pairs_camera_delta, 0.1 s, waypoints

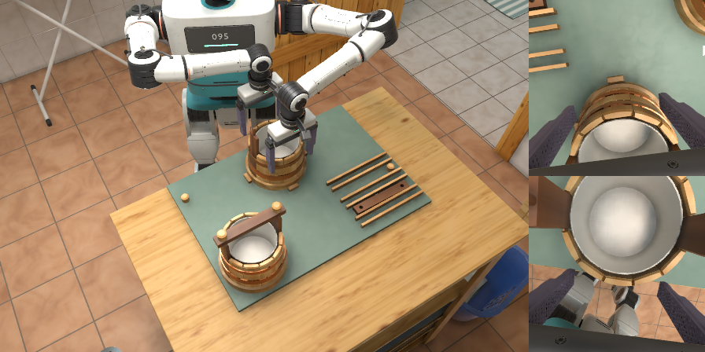R -8 -168 1526, 2 59 81, -86 43 -28, 122. L 78 -50 1440, 2 58 81, -86 42 -28, 122. Base. Camera 1282, -2 -58 -81

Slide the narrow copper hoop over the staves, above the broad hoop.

R: position x=-3 y=-58 z=-81 rotation rx=+0.1 ry=-0.2 rz=+0.1 grip=+1 | L: position x=-2 y=-58 z=-81 rotation rx=+0.3 ry=+0.0 rz=-0.2
